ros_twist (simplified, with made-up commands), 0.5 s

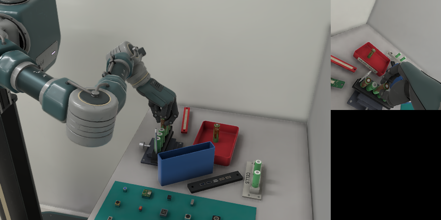R 445 29 920, 2 1 -100, 100 -4 2, 9, tips 15 35 124, 24 59 125, 6 59 126, -10 40 58, -21 40 53. Base. Camera 655 -917 1568, -18 83 -54, 98 21 0

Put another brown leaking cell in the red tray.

twist: {linear: {x: 0.084, y: 0.031, z: 0.077}, angular: {x: 0.00, y: 0.00, z: 0.00}}
gripper: {position: 0.000}
thumb: {thumb_x: -0.002, thumb_y: -0.016, thumb_z: 0.008}
index: {index_x: 0.001, index_y: 0.007, index_z: 0.005}
middle: {middle_x: 0.000, middle_y: 0.006, middle_z: 0.004}
ring: {ring_x: -0.002, ring_y: 0.002, ring_z: -0.002}
little: {little_x: -0.001, little_y: 0.002, little_z: -0.002}
cmd_vel: {linear: {x: 0.000, y: 0.000}, angular: {z: 0.000}}
